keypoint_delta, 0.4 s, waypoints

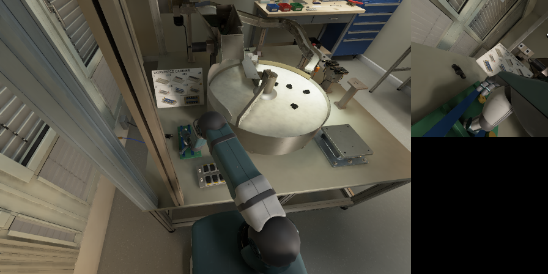R -135 882 663, -13 95 27, -40 -30 87, 68, tips 15 6 124, 24 89 125, 6 89 125. Base. Camera 919, 0 79 62, 100 0 0

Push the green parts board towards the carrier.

R517500456503501496501499504t501496500i500500500m500500500 B500500500
